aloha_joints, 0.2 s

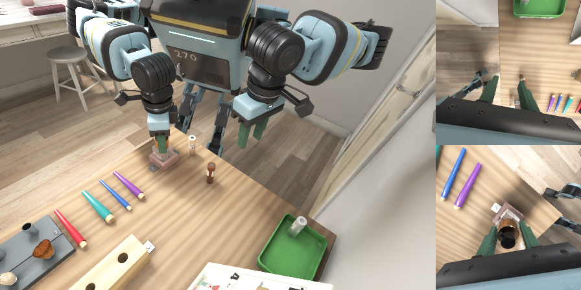R joints 134 -3 -100 67 -75 85 -51, 542 71 80, -1 0 -100, -87 -50 1, 46. L joints 148 51 -103 96 -73 96 -79, 528 301 175, -1 0 -100, 84 -54 -1, 42. Torso joints 319. Base. Camera 915 315 520, -69 -16 -71, -32 94 10
[2.589, 0.892, -1.799, 1.677, -1.276, 1.668, -1.370, 0.38, 2.337, -0.059, -1.750, 1.165, -1.310, 1.479, -0.895, 0.42, 0.319, 0.000, 0.000, 0.000]

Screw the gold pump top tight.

[2.589, 0.892, -1.799, 1.677, -1.276, 1.668, -1.371, 0.38, 2.337, -0.060, -1.751, 1.164, -1.310, 1.480, -0.896, 0.25, 0.319, 0.000, 0.000, 0.000]
